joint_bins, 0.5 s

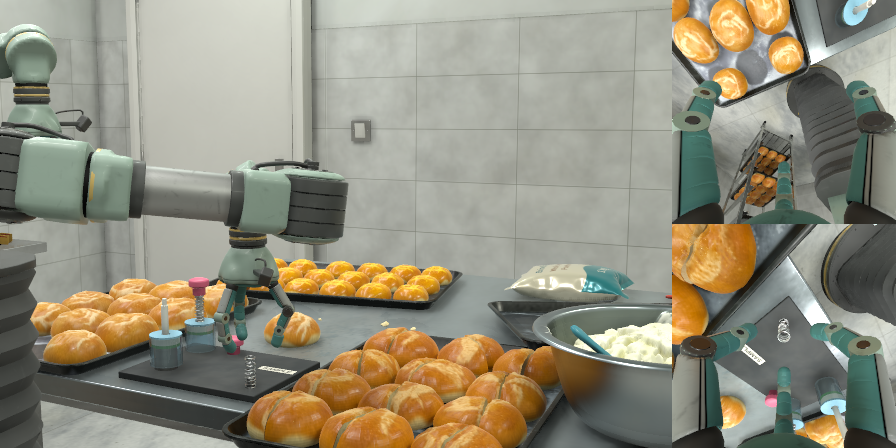R joints 77 59 -81 110 -133 109 90, 451 -320 96, 0 0 -100, -26 97 0, 68, tips 0 -42 147, 36 21 147, -36 21 146. L joints 113 27 -89 103 -107 118 -52, 444 90 320, 0 0 -100, 0 -100 0, 142, tips 0 82 147, 71 -41 147, -71 -41 147. Torso joints 379. Camera -732 -966 456, 91 38 -13, 39 -92 -1

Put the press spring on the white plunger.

119 127 128 125 125 120 131 76 128 139 128 119 123 128 137 123 128 128 128 128 128 128 128 128 255 128 128 128 128 128 128 128 128 128 128
